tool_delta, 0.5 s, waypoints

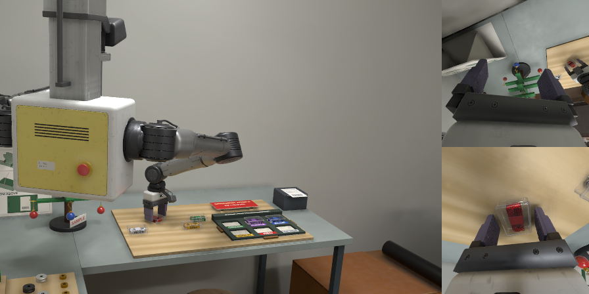R -214 698 1829, 1 100 -1, -57 0 -82, 67. L -588 408 2006, 0 100 0, 99 0 -14, 94. Base. Camera 1493, 1 22 98, 100 -7 0

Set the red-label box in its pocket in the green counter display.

R500500500500500500481 L500500500 B500500500
